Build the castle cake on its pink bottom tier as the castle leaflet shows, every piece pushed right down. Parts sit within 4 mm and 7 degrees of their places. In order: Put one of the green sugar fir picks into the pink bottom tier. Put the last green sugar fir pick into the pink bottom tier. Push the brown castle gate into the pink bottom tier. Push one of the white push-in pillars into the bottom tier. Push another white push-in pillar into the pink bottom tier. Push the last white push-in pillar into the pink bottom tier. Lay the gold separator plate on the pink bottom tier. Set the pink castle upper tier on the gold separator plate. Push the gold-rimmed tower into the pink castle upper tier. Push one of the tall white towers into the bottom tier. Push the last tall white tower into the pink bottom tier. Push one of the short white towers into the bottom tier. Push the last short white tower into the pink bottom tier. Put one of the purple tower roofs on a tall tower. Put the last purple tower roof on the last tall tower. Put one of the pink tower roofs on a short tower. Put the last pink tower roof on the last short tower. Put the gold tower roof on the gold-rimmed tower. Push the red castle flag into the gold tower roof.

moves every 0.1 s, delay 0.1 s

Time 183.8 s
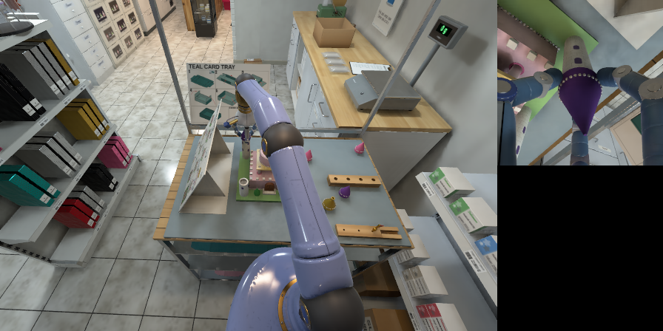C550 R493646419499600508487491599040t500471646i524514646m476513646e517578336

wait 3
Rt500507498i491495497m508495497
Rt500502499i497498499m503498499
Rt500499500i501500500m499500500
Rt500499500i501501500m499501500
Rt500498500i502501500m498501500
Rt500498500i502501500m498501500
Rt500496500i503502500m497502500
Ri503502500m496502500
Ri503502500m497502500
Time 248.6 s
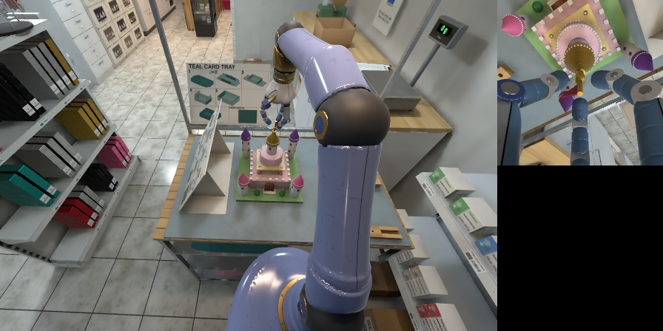C550 R520602389496600501454497589031t500476646i520512647m480512646e534542308

R505477457
R506482449
R506484449
R506489452
R506495457
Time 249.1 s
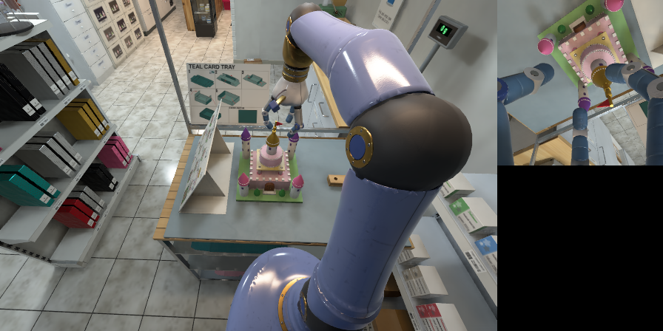C550 R523590364496600502454496589059t500462646i532519647m468519646e535530282

R504505472
R502512488
R500511498
hold
R500500499
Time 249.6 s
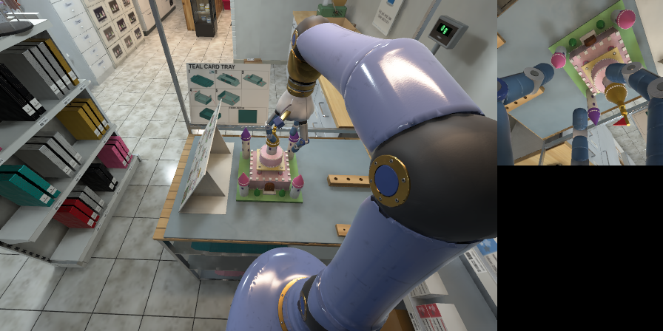C550 R524594356496600501454497589059t500462646i532519647m467519646e535529274

hold
hold
hold
hold
hold
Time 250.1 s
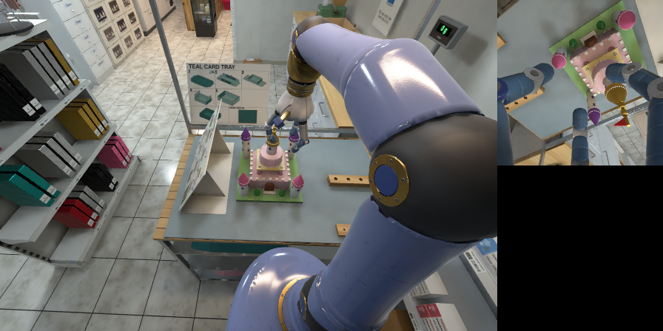C550 R524593356496600501454498589059t500462646i532519647m467519646e535529274

hold
hold
hold
hold
hold
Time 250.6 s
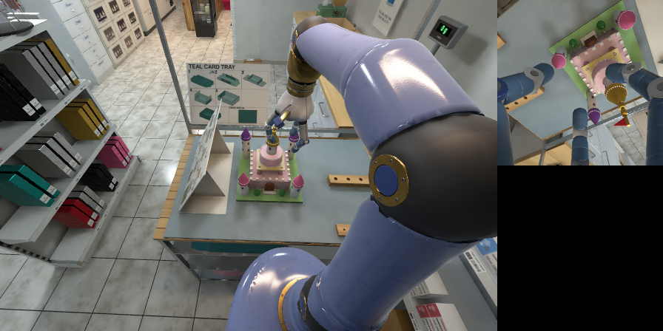C550 R524593356496600501454498589059t500462646i532519647m467519646e535529274

done
